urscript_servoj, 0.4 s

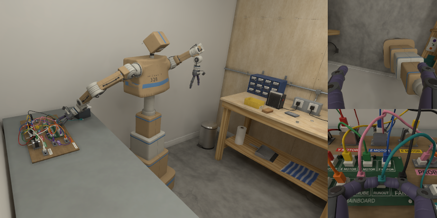R joints -28 69 -113 78 15 -65 -47, -306 -727 36, -26 -82 -51, -95 30 0, 6, tips 0 -13 130, 0 10 130. L joints 130 40 -104 123 -84 32 -99, 313 263 294, 0 0 -100, 0 -100 0, 126, tips 0 75 146, 0 -74 147. Torso joints 632. Base. Camera 1184 -1415 814, -54 75 -38, 80 60 6
servoj([-0.4934, 1.2062, -1.9792, 1.3640, 0.2579, -1.1341, -0.8255]) # right
rq_move(242) # right
set_thumb([0.000, -0.013, 0.130]) # right
set_index([0.000, 0.010, 0.130]) # right
servoj([2.2665, 0.7012, -1.8180, 2.1549, -1.4602, 0.5515, -1.7215]) # left
rq_move(0) # left
set_thumb([0.000, 0.075, 0.146]) # left
set_index([0.000, -0.074, 0.147]) # left
set_torso([0.632])
set_base([0.000, 0.000, 0.0000])

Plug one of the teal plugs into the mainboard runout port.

servoj([-0.5669, 1.1463, -1.7300, 1.2962, -0.0507, -1.2259, -0.7193]) # right
rq_move(255) # right
set_thumb([0.000, 0.003, 0.119]) # right
set_index([0.000, -0.016, 0.111]) # right
servoj([2.2668, 0.7004, -1.8173, 2.1558, -1.4600, 0.5520, -1.7196]) # left
set_base([0.000, 0.000, 0.0004])
